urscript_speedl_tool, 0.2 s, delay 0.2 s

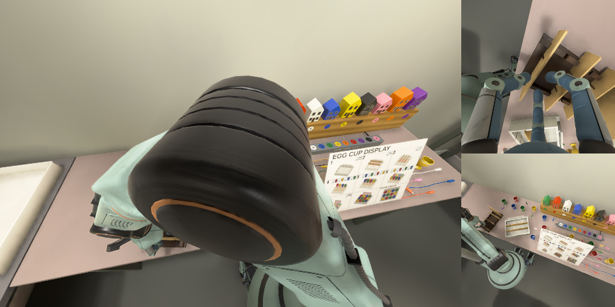R -238 596 89, 0 100 1, 0 -1 100, 30, tips 0 -23 147, 20 11 147, -20 11 147. Base. Camera 685, 0 80 60, 100 0 0

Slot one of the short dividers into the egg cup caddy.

speedl(in_tool([-0.001, 0.000, 0.045, 0.00, 0.00, 0.00]), a=5)
rq_move(235)
set_thumb([0.000, 0.024, 0.000])
set_index([-0.020, -0.008, 0.001])
set_middle([0.021, -0.012, 0.001])
set_base([0.000, 0.000, 0.00])
